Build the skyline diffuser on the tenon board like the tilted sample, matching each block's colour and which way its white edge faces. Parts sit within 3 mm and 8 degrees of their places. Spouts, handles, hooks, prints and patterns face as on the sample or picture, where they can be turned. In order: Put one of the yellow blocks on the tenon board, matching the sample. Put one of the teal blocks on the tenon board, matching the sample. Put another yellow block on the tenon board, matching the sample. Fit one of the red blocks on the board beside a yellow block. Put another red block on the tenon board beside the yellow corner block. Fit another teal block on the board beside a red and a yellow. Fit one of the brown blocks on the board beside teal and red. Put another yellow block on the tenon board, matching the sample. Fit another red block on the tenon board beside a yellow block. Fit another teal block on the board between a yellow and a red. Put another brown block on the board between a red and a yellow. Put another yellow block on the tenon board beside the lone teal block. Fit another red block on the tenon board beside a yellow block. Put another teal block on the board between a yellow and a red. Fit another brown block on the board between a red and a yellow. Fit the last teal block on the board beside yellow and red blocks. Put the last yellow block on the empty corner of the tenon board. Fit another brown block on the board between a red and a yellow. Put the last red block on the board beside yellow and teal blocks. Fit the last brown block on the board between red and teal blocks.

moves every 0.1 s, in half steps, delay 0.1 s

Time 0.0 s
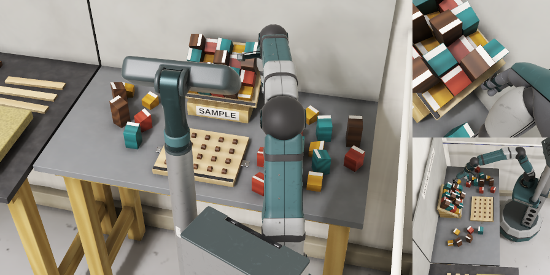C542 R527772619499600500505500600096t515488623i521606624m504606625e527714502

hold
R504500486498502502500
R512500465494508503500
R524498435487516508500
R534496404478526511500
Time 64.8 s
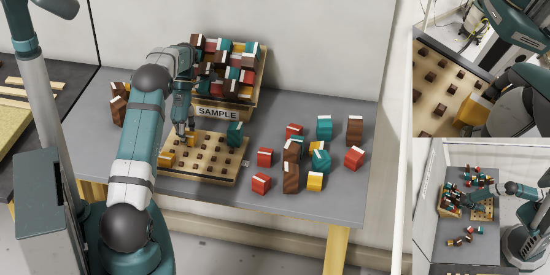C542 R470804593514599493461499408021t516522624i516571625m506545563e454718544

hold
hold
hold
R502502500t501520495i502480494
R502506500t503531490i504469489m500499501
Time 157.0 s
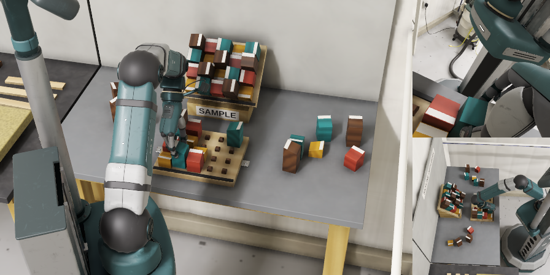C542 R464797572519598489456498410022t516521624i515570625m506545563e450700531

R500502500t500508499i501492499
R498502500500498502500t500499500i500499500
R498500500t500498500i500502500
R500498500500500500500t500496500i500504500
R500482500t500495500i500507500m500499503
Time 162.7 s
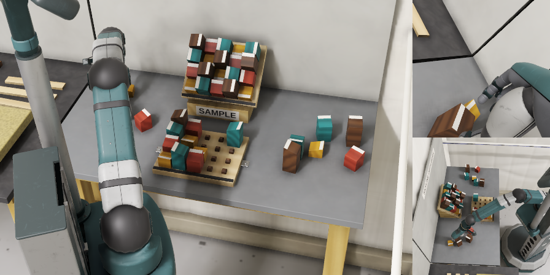C542 R413789651504600500482500598032t515514625i515578626m506544574e431710539

R502532498
R502530498
R500524498
R500518500t501505500i500495500
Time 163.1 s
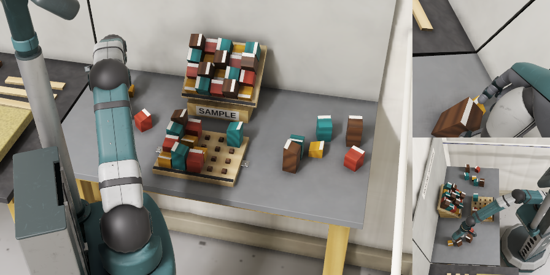C542 R413794651504600501481500598032t515514625i515578626m506544574e431711540

R500510500
Ri500495500
Rt500505500i500495500
Ri500495500
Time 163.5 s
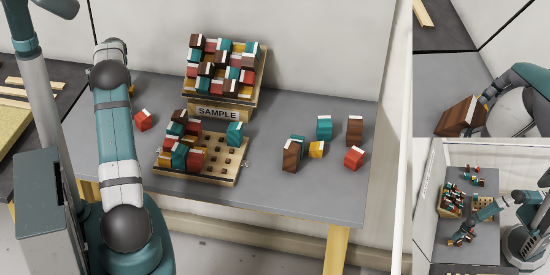C542 R413797651504600501481500598025t515518625i515574626m506544574e430712541

Rt500500499i500499500
Rt500503499i500496499m500500499
Rm500500497
R500500500500502502500t500505500i500495499
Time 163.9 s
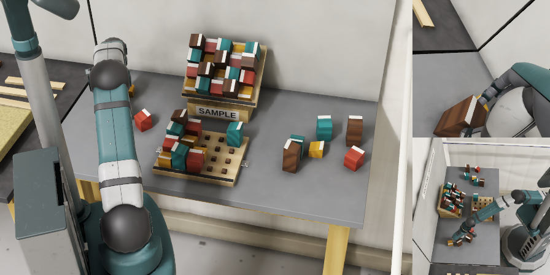C542 R413797651504600501481500598024t515519624i515572626m506544574e430712541

R502500500499512508500m500500497
R504500500498524518500m500500497
R506500499499536526500
R506502499500542530500
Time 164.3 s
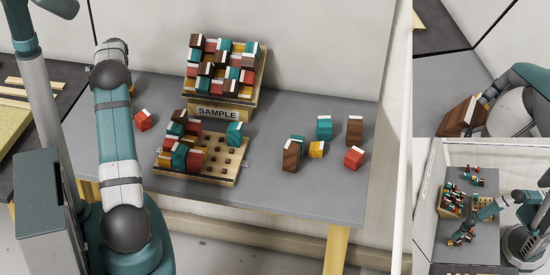C542 R413797651496600500493500600023t515520625i515571625m507544569e431712541

R506502499500538528500
R504500497501530524500
R502500498502518514500
hold
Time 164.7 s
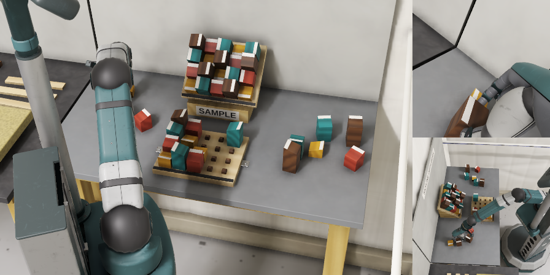C542 R413797651478597504518500598023t515520625i515571625m507544569e432710540

hold
hold
R502498500t501509499i501492499
R500494500t501514497i502487497m500500498
R500478500497494494500t501517496i502484496m500500497
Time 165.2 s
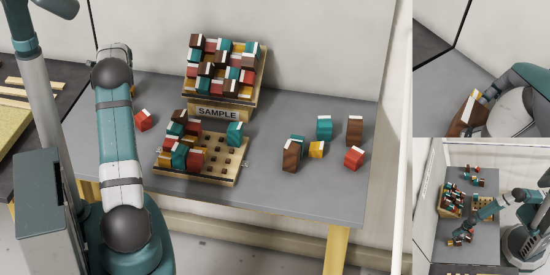C542 R413797651477597505519500598023t515520625i515571625m507544568e432710540

R498456498494484487500t501517496i502483496m500500497
R500432496487468476500m500500497
R507416493480452465500
R516416484475442461500m500501498
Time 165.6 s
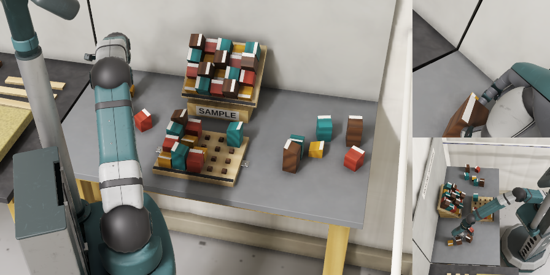C542 R414791650483599500511502599021t515521624i515571625m507544565e432709539

R526428473472438462500
R537446462472436464500
R546464455472434468500
R549482450469432472500
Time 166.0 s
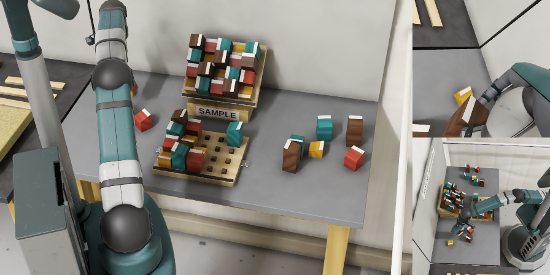C542 R420774645518596481469524592022t515521624i515571625m507545563e432712541

R549492448469430476500
R549496446468430480500
R550498442468428484500
R548498441467426490500
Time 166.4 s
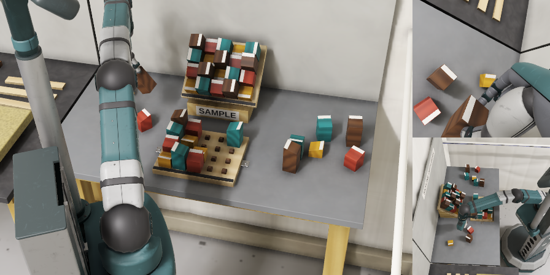C542 R431771634546586478437549559022t515521624i515571625m507545563e434713542

R546498439467426494500
R546496437466428500500
R546496435465428504500
R547496433465428510500
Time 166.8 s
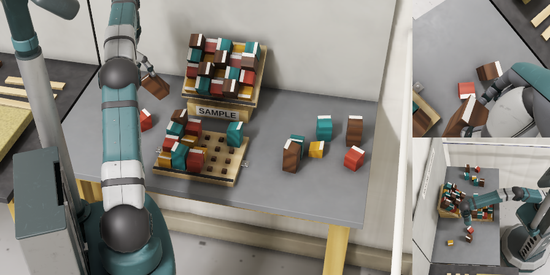C542 R441770622560579488421561508022t515521624i515571625m507545563e437711541

R547496431464430514500
R547494427465432520500
R548494425467434526500
R552492422466438530500
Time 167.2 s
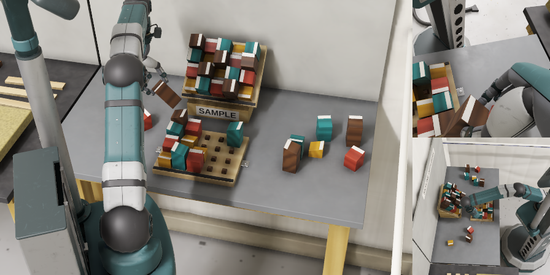C542 R451769608555583498426548453022t515521624i515571625m507545563e441705537

R554494420467442536500
R559500417469448540500
R557506416473456541500
R542516437480470534500
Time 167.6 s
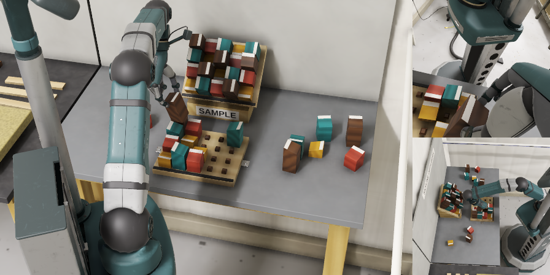C542 R460768594537593499443522421022t515521624i515571625m507545563e447700531

R525524461487482523500
R510520483493490511500
hold
hold
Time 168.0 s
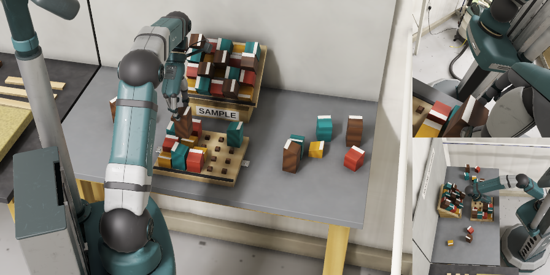C542 R467771583517598493458500409022t515521624i515571625m507545563e451698529

hold
R500508500500498502500
R502516500498496504500
R502522500
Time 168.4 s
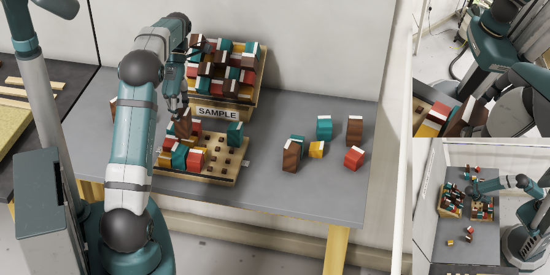C542 R467772583516598492459499409022t515521624i515571625m507545563e451699530

R502526500
R500536500
R500548500
R500556500t500516497i503483496
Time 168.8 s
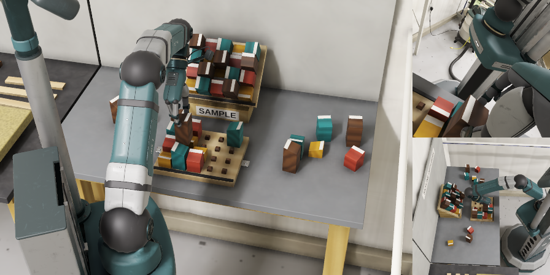C542 R467778583515599491460498408022t515521624i515571625m507545563e452701532

R502554500
R502538500
R500524498
R500510498
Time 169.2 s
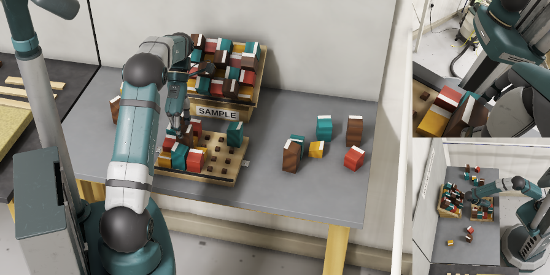C542 R468789583515599491460497408022t514521624i516570625m507545563e452704534

hold
R500500500
hold
Rt501521495i502480495
R500502500t503532490i504469489
R500506500t504538486i505464485
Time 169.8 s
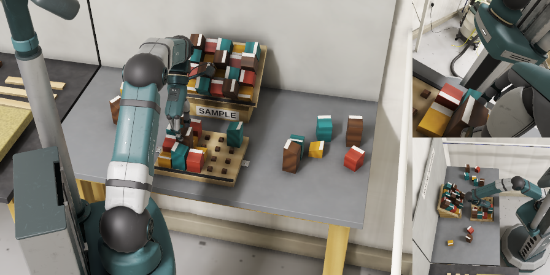C542 R467790583515599491460498408022t514521624i516570625m507545563e452704535

R500510500t505539485i505464484
R498516500500498500500
R498522500t505538486i505463484
R500524500
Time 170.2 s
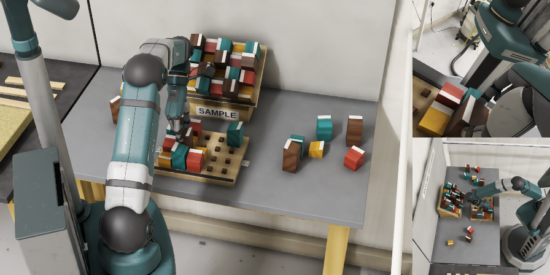C542 R467791583515599492461498408020t515522624i516570625m507545563e452705535

hold
hold
hold
R500508500t501520495i502480495
R500502500t500501500i500499500
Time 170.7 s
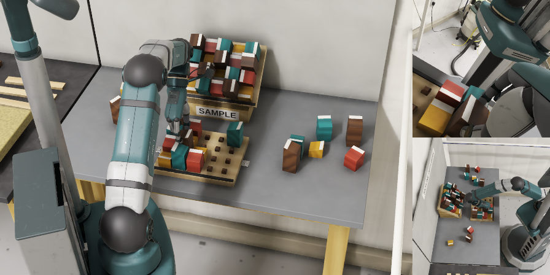C542 R467793583515599492461498408020t516522624i515570625m507545563e452705536

R500500500t500498500i500502500
R500496500t500496500i500504500
R500478498t500492500i501508500m500499503
R498460504502502496500i500508500m500499506
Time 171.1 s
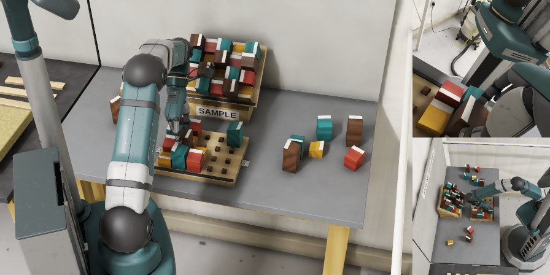C542 R467792583515599491461498408026t516518624i515574626m507545563e452705535

R478464533510514481500t499497500i500504500
R454480565519528464500m500500506
R441500581524542457500t499502500i500499500m500500505
R444512580530550457500m500500504
